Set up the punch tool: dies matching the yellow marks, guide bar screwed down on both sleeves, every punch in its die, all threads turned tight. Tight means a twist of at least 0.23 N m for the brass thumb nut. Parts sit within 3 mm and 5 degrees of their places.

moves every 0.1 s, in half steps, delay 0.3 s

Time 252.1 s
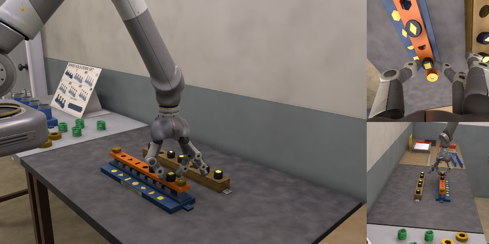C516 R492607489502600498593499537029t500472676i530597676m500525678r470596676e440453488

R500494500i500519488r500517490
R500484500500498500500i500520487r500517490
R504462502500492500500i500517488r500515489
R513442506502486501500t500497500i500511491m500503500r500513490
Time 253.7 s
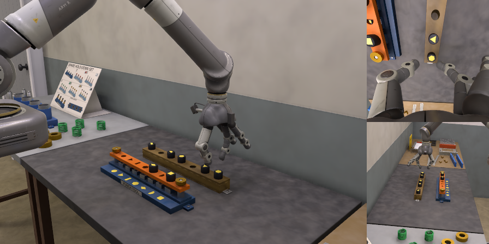C516 R529605507499600499570501571042t500466676i530625657m500532678r470625657e456471492

R498516499t500511500m500489500
R498508499t500504499i500499501m500494498r500499501
Rt500502500i500501500m500497500r500500499
Rt500505500m500499500
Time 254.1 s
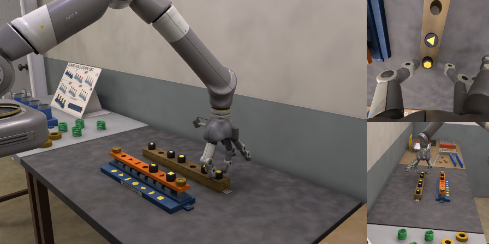C516 R530614507500600500567500574035t500469676i530625657m500528678r470624657e460477493

Rt500505499i500498502m500492498r500499501
Rt500510497i500494505m500484495r500495504
Rt500512496i500491507m500479492r500493506
Rt500512496i500490508r500492506
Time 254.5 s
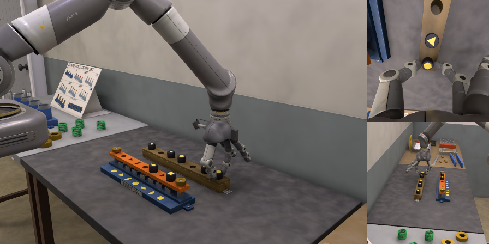C516 R530614507500600500567500574027t500474676i530624657m500524678r470624657e460477493

Rt500513496i500493505m500480493r500492506
Ri500497502r500492506
Ri500499501r500492505
R500496500i500501499r500492505
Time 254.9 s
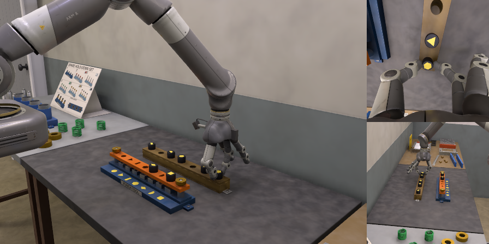C516 R530614507500600500567500574024t500475675i530610669m500522677r470616664e460477493

R500492500r500492505
R500482500r500492505
R498474499i500497502r500492505
R498464499i500495503r500492504
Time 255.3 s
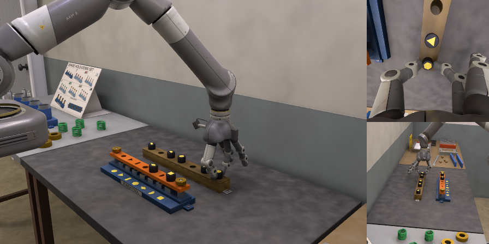C516 R530614507500600500567500574024t500475675i530608670m500522678r470606670e460476493

R493456501
R466456502500504500500
R434458506500508500500i500498501r500497501
R411462509500512500500
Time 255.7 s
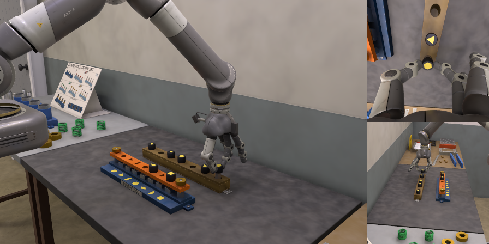C516 R529606507500600500567500574024t500475675i530604672m500522678r470597675e457472492

R401466511500512500500i500498501
R397470509500512500500
R397470509499512502500
R396472508499512502500i500498501
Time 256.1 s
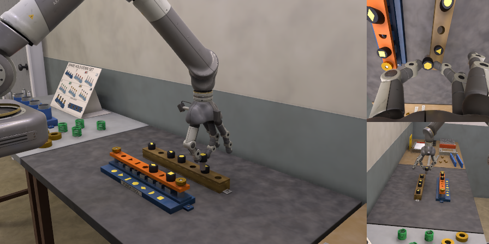C516 R512598509501600501573499568024t500475675i530602673m500522678r470595676e444458492

R397474511499512502500
R397482509499512502500
R402494509499512502500
R422516507499510502500i500498501
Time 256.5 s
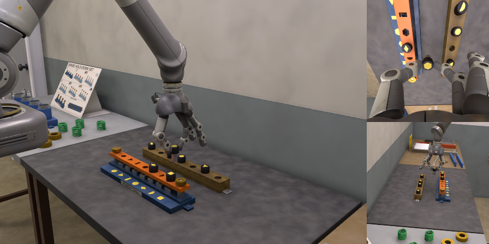C516 R489592511502600501579498561024t500475675i530601674m500522678r470594676e428447491

R447532505499506502500
R475530502499504502500
R493520501
R500512500
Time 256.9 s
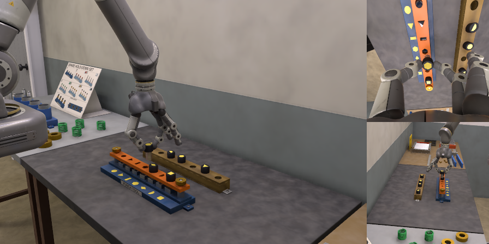C516 R471595512501600500583499555024t500475675i530599675m500522678r470594676e420443491

R500508500
hold
R500500500
hold
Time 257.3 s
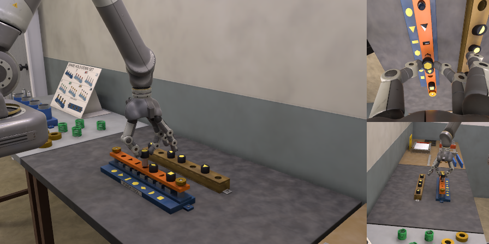C516 R470599512501600500584499555024t500475675i530599675m500522678r470594676e422445493

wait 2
R503500499502500501500
hold
R501502498
R500504500
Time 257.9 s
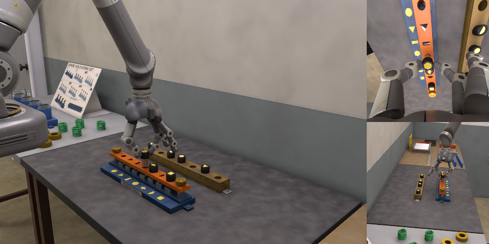C516 R471599512501600501584499555024t500475675i530599675m500522678r470594676e423445493

R499506502
R500506500
R498506499
R498504499
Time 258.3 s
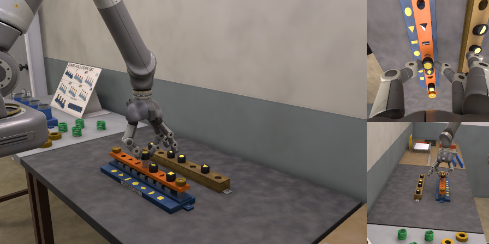C516 R471600512500600501584499555024t500475675i530599675m500522678r470594676e424446493

hold
hold
hold
R500502500
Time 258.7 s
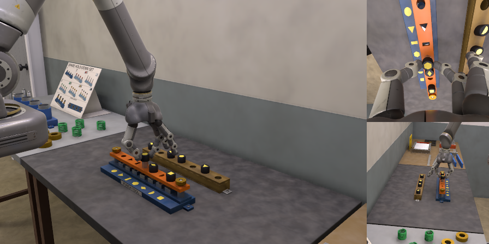C516 R471601512500600501584499555024t500475675i530599675m500522678r470594676e425446494

R500506500
R500514500
R501520498
R500520500
R500518500t500509497i500499500m500485495
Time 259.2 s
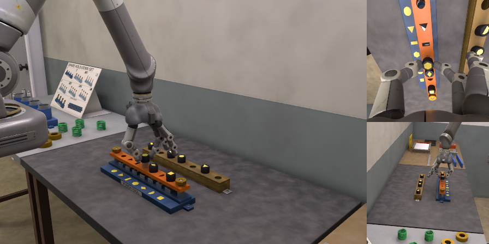C516 R471604512500600501584499555024t500475675i530599675m500522678r470594676e426447494

R500512500t500503499m500495498
R500506500t500499500i500501500m500501500
Rt500498500i500501500m500502500
Rt500497500m500503500
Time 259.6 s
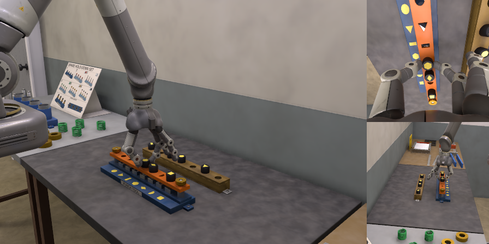C516 R471607512500600501584499555025t500475676i530598675m500523678r470594676e429450496

Rt500496500m500503500
hold
Rt500498500i500509494m500503500r500511494
Ri500517489r500520489
R500494500i500519487r500520489
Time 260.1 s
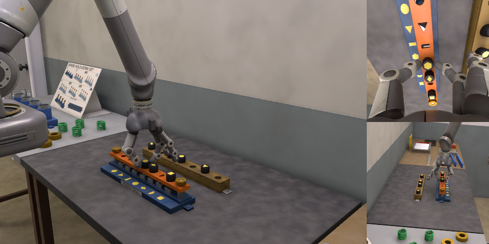C516 R471607512500600501584499555032t500471676i530599675m500526678r470594676e429450496

R500484500i500516489r500515490
R504462502500498500500t500499500i500511491r500512491
R508444508500496500500t500496500i500507494m500503500r500509492
R527444527500494500500r500507494
